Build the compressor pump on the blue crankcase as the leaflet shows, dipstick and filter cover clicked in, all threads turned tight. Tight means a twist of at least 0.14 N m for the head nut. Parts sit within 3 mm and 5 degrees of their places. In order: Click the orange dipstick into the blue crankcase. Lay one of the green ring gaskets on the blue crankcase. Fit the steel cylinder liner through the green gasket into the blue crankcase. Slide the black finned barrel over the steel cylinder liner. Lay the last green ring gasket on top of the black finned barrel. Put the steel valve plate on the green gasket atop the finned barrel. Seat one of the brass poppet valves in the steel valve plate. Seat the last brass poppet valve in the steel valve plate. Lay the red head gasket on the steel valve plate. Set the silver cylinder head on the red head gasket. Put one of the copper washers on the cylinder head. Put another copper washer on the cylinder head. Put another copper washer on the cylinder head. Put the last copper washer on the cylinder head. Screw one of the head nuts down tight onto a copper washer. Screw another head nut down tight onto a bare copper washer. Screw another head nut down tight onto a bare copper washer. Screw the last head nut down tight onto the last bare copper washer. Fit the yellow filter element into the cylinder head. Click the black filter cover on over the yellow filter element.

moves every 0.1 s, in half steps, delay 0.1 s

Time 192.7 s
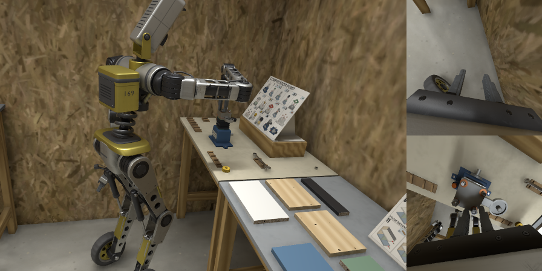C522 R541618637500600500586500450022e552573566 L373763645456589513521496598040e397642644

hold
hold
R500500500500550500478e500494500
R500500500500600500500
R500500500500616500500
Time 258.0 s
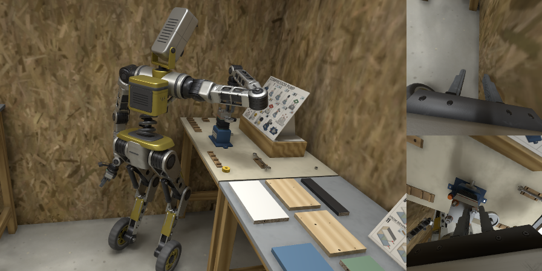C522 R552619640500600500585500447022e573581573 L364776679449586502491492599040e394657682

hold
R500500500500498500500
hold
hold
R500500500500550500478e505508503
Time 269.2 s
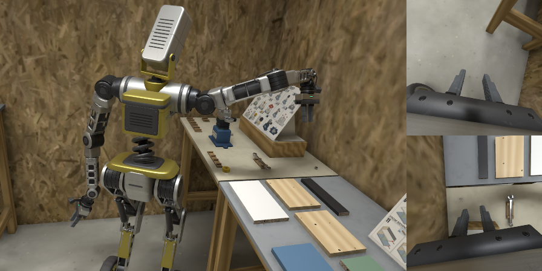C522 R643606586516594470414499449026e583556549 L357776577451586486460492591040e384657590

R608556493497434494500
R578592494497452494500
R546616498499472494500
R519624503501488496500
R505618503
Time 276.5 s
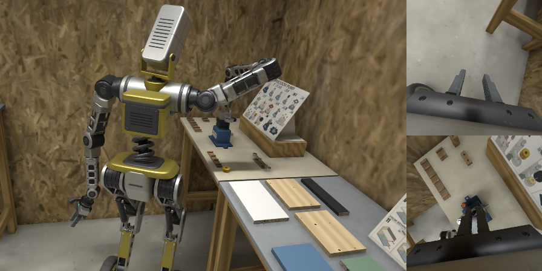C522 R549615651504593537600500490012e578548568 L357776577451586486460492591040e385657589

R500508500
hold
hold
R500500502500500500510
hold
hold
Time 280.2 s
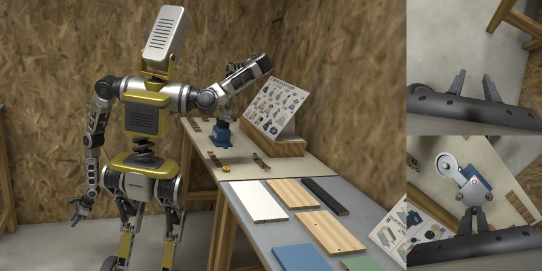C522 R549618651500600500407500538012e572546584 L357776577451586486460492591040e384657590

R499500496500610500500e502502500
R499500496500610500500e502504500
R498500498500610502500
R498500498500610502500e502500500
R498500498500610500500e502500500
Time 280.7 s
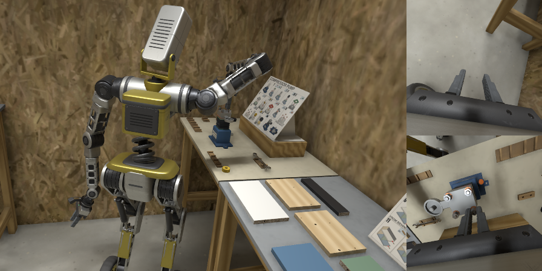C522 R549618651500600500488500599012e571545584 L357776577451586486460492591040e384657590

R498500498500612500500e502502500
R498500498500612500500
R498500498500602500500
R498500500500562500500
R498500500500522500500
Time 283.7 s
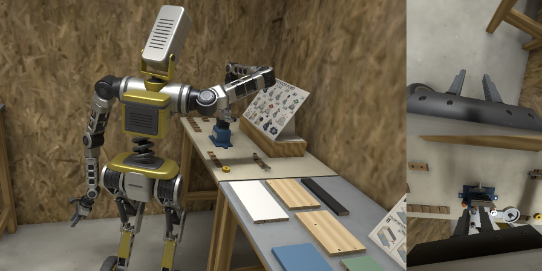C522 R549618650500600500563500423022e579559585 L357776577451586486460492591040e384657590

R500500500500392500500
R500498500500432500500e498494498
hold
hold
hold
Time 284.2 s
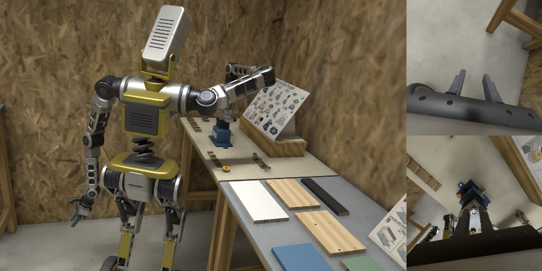C522 R549618650500600500597500475022e579558585 L357776577451586486460492591040e384657590

R500500500500550500478
R500500500500598500500
R500500500500612500500
R500500500500614500500
R500500500500616500500
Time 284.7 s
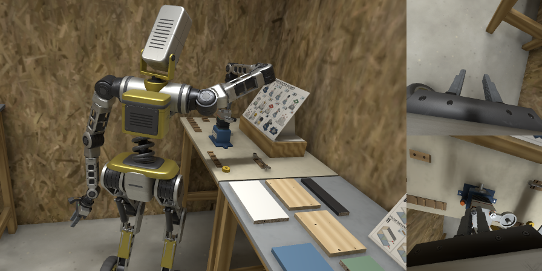C522 R549618650500600500559500419012e578556585 L357776577451586486460492591040e384657590

R500500500500616500500
R500500498500614500500e496490499
R500500498500614500500
R500500498500614500500
R500500498500614500500
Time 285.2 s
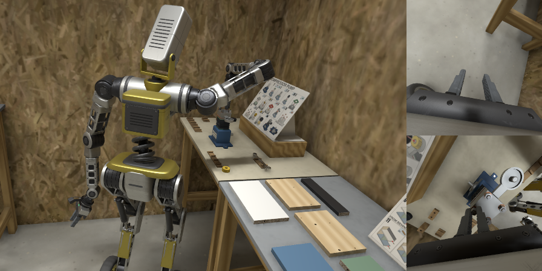C522 R549618651500600500454500411012e576552584 L357776577451586486460492591040e384657590

R500500498500614500500
R500500498500614500500
R500500498500616500500
R500500498500616500500e494492499
R500500498500614500500
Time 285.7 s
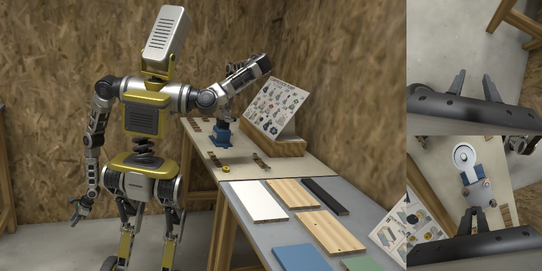C522 R549618651500600500400500501012e572546584 L357776577451586486460492591040e384657590

R499500496500614500500e502500500
R500500498500614500500e504502499
R500500498500614502500e502504500
R498500498500614502500e500500498
R498500498500614502500e502502500
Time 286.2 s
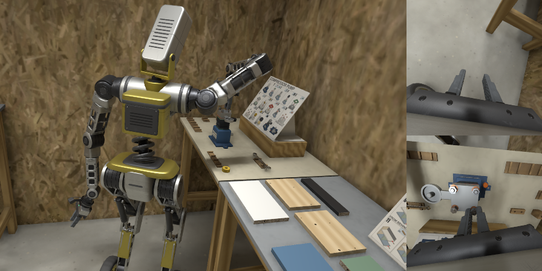C522 R549618651500600500455500589012e571546584 L357776577451586486460492591040e384657590

R498500498500614500500e502502500
R498500498500614500500e502502500
R498500498500616502500
R498500498500608502500
R498500498500566500500
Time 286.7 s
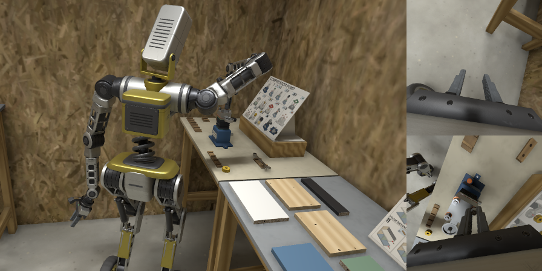C522 R549618650500600500559500581012e571545584 L357776577451586486460492591040e384657590

hold
R498500500500502500500
hold
R498500500500492500510
R498500500500450500500
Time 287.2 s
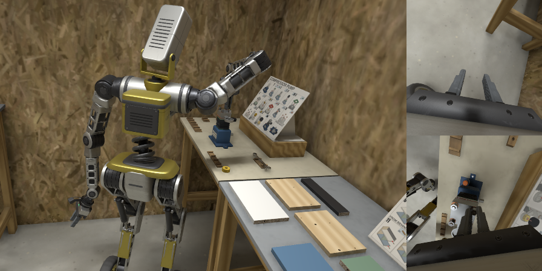C522 R549618650500600500573500568012e569543584 L357776577451586486460492591040e384657590

R498500500500404500500
R500500500500386500500
R502500500500384500500
R500500500500384500500
R500500500500384500500
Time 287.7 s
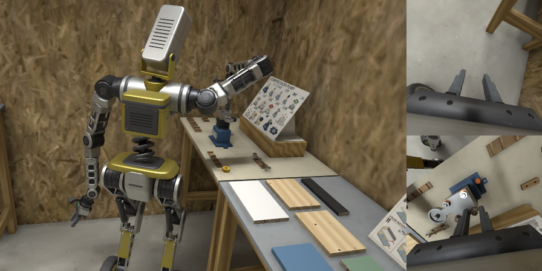C522 R549618650500600500489500599022e573548584 L357776577451586486460492591040e384657590

R500500500500384500500
R500500500500384500500e514524502
R500500500500384500500
R500500500500382500500
R500500500500382500500
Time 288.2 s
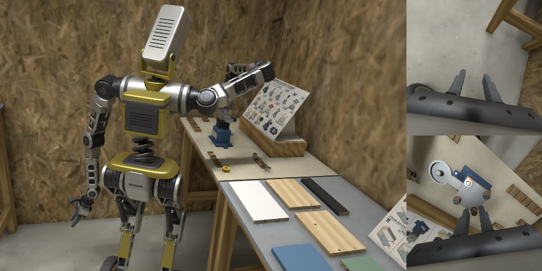C522 R549618650500600500406500534022e577553584 L357776577451586486460492591040e385657589

R500500500500384500500
R500500500500384500500e507518503
R500500500500384500500
R500500500500384500500
R500500500500384498500
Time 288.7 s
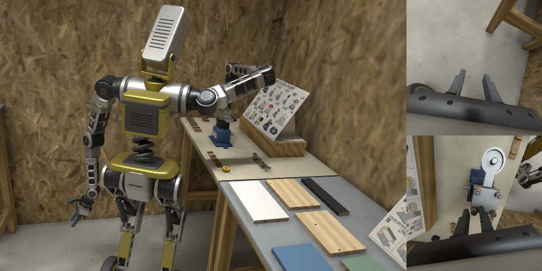C522 R549618650499600500429500430022e578558585 L357776577451586486460492591040e384657590

R500500500500384498500
R500500500500382500500e500500500
R500502500500382500500
R500500500500384500500
R500500500500384500500e500498498
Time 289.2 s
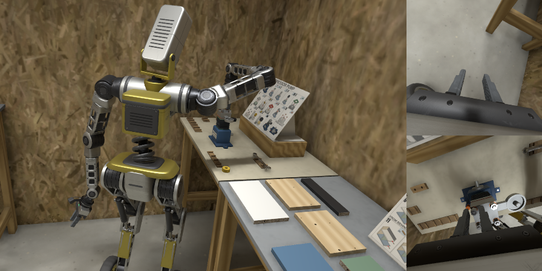C522 R549618650500600500532500405022e579559585 L357776577451586486460492591040e384657590

R500500500500384500500
R500500500500384500500
R500500500500392500500e498494498
R500500500500432500500
R500500500500476500500
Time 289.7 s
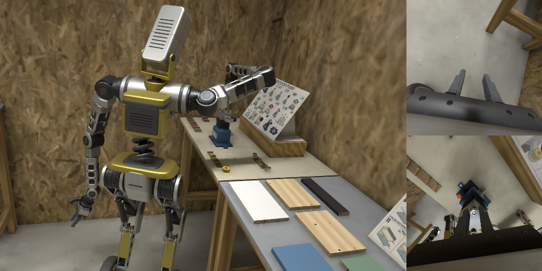C522 R549618650500600500598500480022e579559585 L357776577451586486460492591040e384657590

hold
R500500500
R500498500500510500478
R500498500500550500500
R500500500500594500500
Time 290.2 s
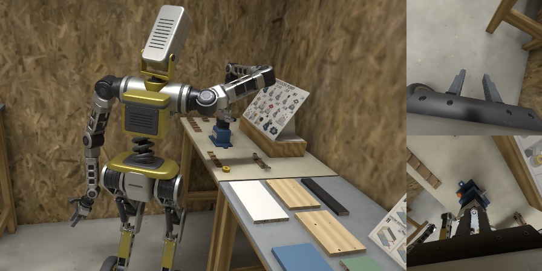C522 R549618650500600500597500476012e579558585 L357776577451586486460492591040e384657590

R500500500500614500500
R500500500500616500500
R500500500500616500500
R500500500500616500500
R500500500500616500500e494488499
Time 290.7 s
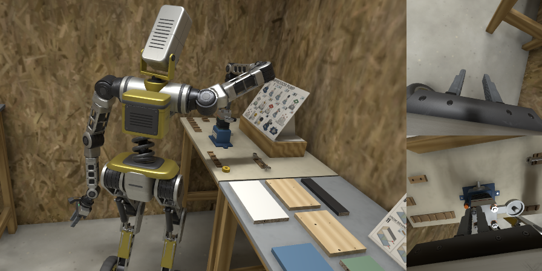C522 R549618651500600500525500403012e577554584 L357776577451586486460492591040e384657590

R500500498500618500500
R502500498500618500500
R500500498500616500500
R500500498500616500500
R500500498500616500500
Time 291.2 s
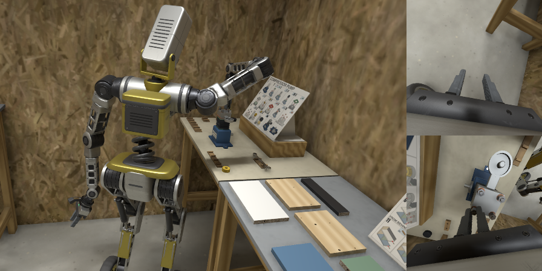C522 R549618651500600500424500435012e574549584 L357776577451586486460492591040e384657590

R500500498500616500500
R499500496500616500500e496494501
R499500496498616500500e504504499
R499500496500616500500e502502500
R499500496500618500500e500500500
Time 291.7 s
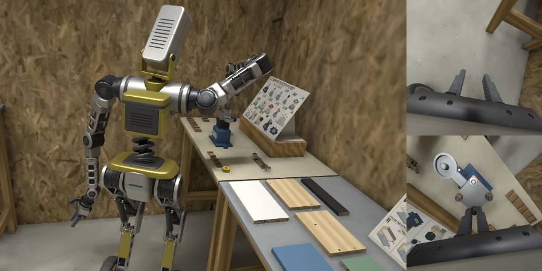C522 R549618651500600500408500540012e572546584 L357776577451586486460492591040e384657590

R497500496500618502500e500500500
R497500496500616502500e502504500
R498500498500616502500e500500500
R498500498500616502500e502500500
R498500498500616502500e498498500
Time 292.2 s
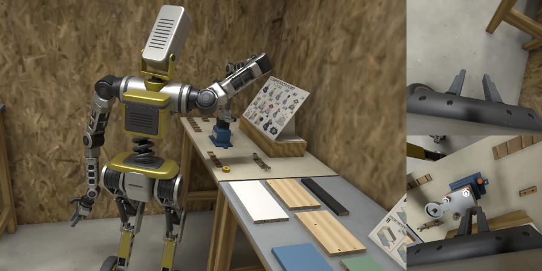C522 R549618651501600500497500600012e571545584 L357776578451586486460492591040e384657590

R498500498500616502500
R498500498500608500500
R498500498500566500500
R498500500500522500500
R498500500500504500500
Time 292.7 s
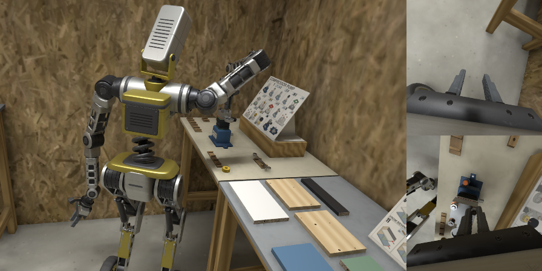C522 R549618650500600500573500568012e569542584 L357776577451586486460492591040e384657590

hold
hold
R498500500500450500510
R498500500500400500500
R498500500500384500500
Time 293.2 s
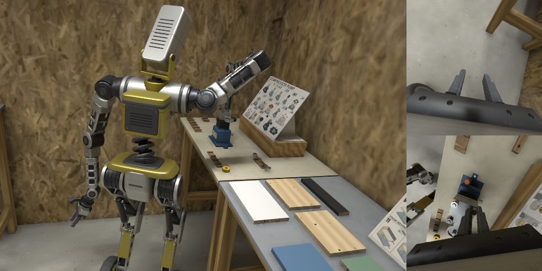C522 R549618650500600500554500584022e569543584 L357776577451586486460492591040e384657590

R500500500500382500500
R500500500500384500500
R500502500500384500500
R500500500500384500500
R500500500498384500500
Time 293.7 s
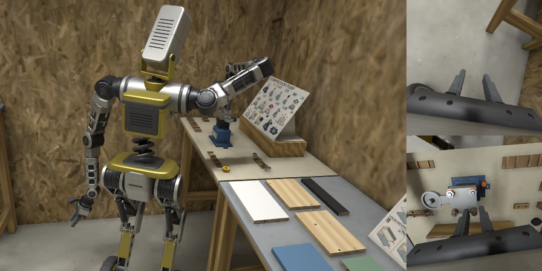C522 R549618650500600500448500585022e574549584 L357776577451586486460492591040e384657590

R500500500500382500500e513522502
R500500500500382500500
R500500500500384500500
R500500500500384500500
R500500500500384500500e509520503
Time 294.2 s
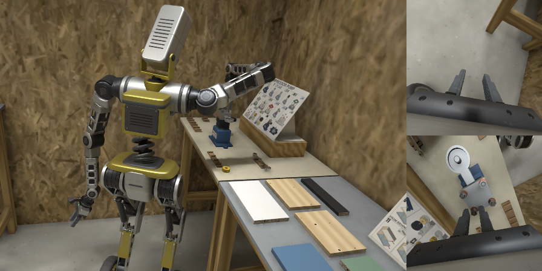C522 R549618650500600500400500490022e577554584 L357776577451586486460492591040e384657590

R500500500500384500500
R502502500500384500500
R500500500500384500500
R500500500500382500500
R500500500500382500500e500500500
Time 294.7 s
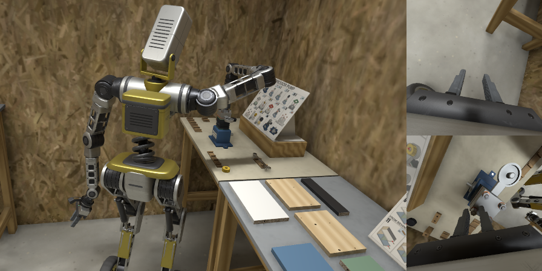C522 R549618650500600500465500406022e579558585 L357776577451586486460492591040e384657590

R500500500500384500500
R500500500502384500500
R500500500502384500500e500498500
R500500500500384500500
R498500500500384500500
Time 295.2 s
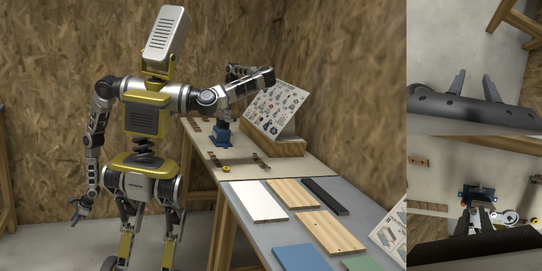C522 R549618650500600500569500428022e579559585 L357776577451586486460492591040e384657590

R500500500500392500500
R500500500500432500500
R500500500500476500500
hold
hold
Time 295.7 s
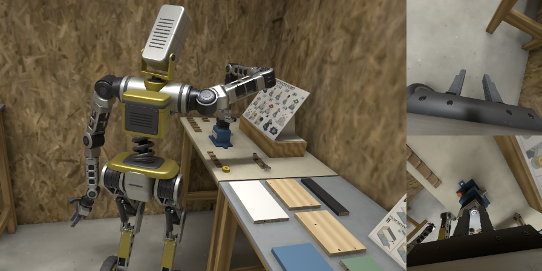C522 R549618650500600500599500484022e579560585 L357776577451586486460492591040e385657590

R502500500500550500478
R500500500500600500500
R500500500500616500500
R500500500500616500500e496490499
R500500500500616498500
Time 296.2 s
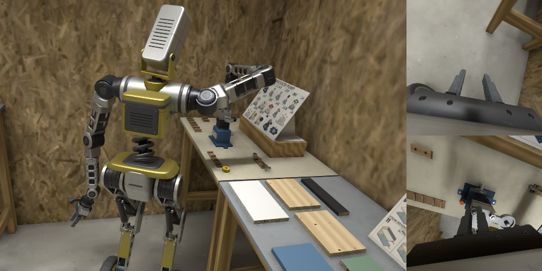C522 R549618650500600500564500423012e578558585 L357776577451586486460492591040e385657590

R500500500500616500500
R500500498500616500500
R500500498500616500500
R500500498500616500500e494488499
R500500498500616500500
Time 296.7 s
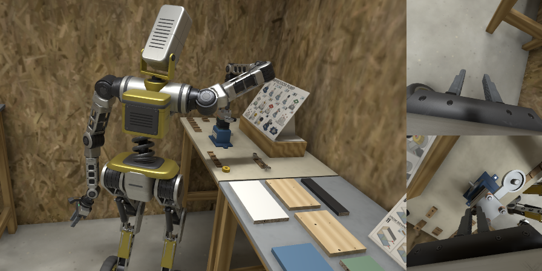C522 R549618651500600500459500409012e576553585 L357776577451586486460492591040e384657590

R500500498500616500500
R500500498500616500500
R500500498500616500500
R499500496500616500500
R499500496500616500500
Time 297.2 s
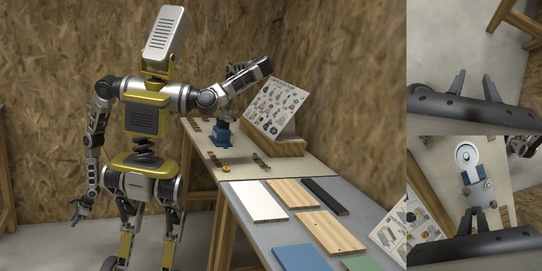C522 R549619651500600500400500496012e574549584 L357776577451586486460492591040e384657590

R499500496500616500500e490486500
R499500496500616500500e498498500
R497500496500616502500e504504499
R497500496500616502500e500500500
R498500498500616502500e500500500
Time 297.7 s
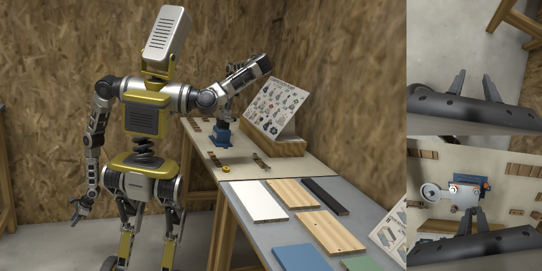C522 R549619651500600500453500588012e572546584 L357776578451586486460492591040e384657590

R498500498500616500500e500500500
R498500498500616500500e504504499
R498500498500616502500
R498500498500608502500
R498500498500568500500
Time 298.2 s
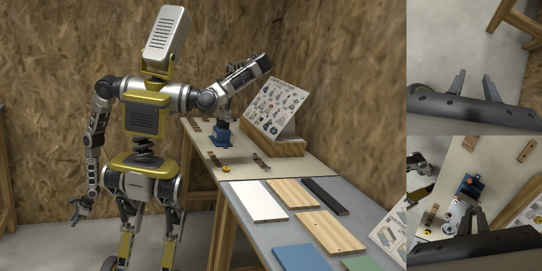C522 R549619650500600500558500582012e571545584 L357776577451586486460492591040e385657590

hold
hold
hold
R498500500500450500510
R498500500500400500500e520528500
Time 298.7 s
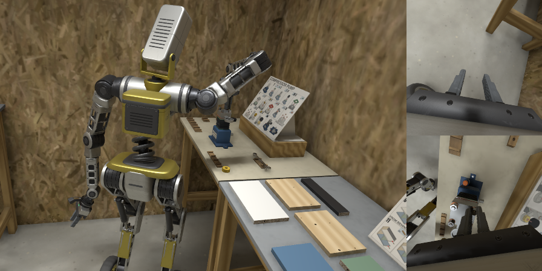C522 R549619650500600500569500572012e570543584 L357776577451586486460492591040e385657590

R500500500500384500500
R502500500500384500500
R500500500500384500500
R500500500500384500500
R500500500500382500500
